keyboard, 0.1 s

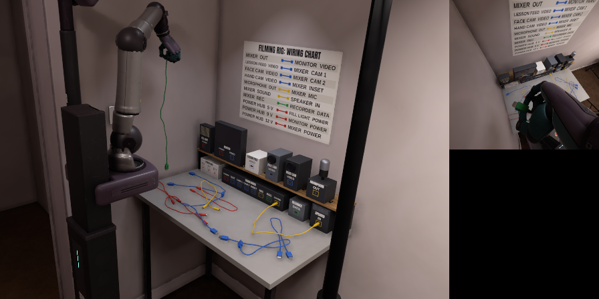R -253 217 1754, -35 86 38, 93 37 2, 4, tips 18 33 107, 18 60 108, 7 44 63, -10 42 57, -21 38 54. Base. Camera 858, 2 34 94, 100 -5 0

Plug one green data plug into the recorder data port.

> d13 f1 s12 q1 j1 x4
